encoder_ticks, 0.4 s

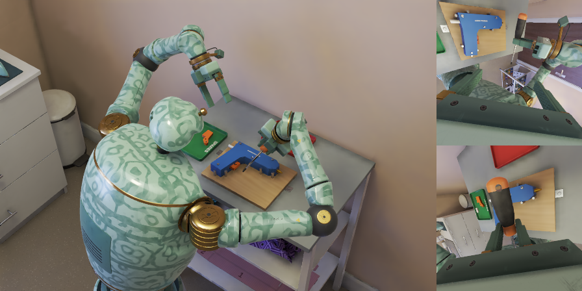R joints 105 38 -61 110 -107 104 27, 495 -69 181, 0 52 -86, 26 -83 -50, 26. L joints 120 42 -52 113 -88 103 -126, 417 76 322, 0 -66 -75, -1 -75 66, 110. Torso joints 152. Base. Camera -445 -1040 1514, 43 56 -70, 79 -61 0
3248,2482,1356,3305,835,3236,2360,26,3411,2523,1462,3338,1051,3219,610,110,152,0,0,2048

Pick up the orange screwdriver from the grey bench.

3217,2493,1409,3410,894,3130,1993,0,3404,2519,1460,3345,1046,3209,619,70,152,0,0,2048
